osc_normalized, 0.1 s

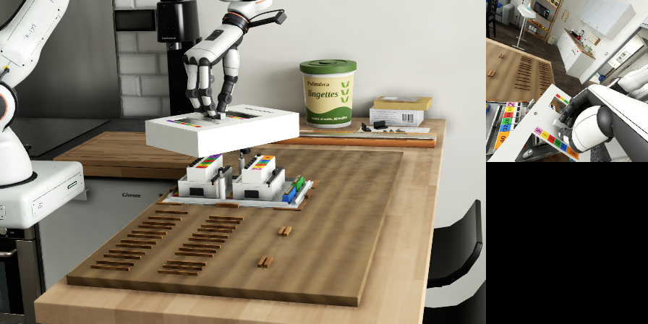R 528 179 198, -1 -5 -100, -58 -81 5, 9, tips 22 54 176, 35 84 178, 10 85 178, -15 61 79, -31 60 72. Base. Camera 1034 -1577 544, -24 94 -25, 97 24 -4

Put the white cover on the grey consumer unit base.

[0.020, -0.054, 0.000, 0.013, -0.006, -0.206, 1.00, 0.000, 0.000, 0.000, 0.000, 0.000, 0.000, 0.000, 0.000, 0.000, 0.000, 0.000, 0.000, 0.000, 0.000, 0.000, 0.000, 0.000, 0.000]
